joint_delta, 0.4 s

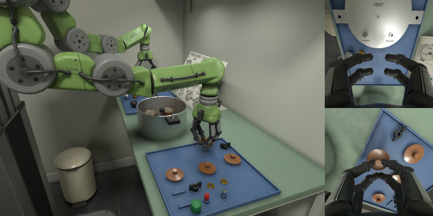R joints -6 1 65 26 144 112 -153, 556 -149 60, 0 0 -100, 53 -85 0, 11, tips 18 -14 146, 18 13 146, -18 5 145, -18 -5 145. L joints 38 22 45 38 131 133 -88, 502 531 146, 0 0 -100, 100 -1 0, 24, tips 18 20 131, 18 -20 131, -18 -20 131, -18 20 131. Torso joints 777. Base. Camera 225 -689 465, 28 87 -41, 95 -31 -1

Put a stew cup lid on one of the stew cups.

R496497508500495509499489t500515493i500477489m500480489r500520489 L500499501501500500500501t500500500i500499500m500499500r500500500 B500500500
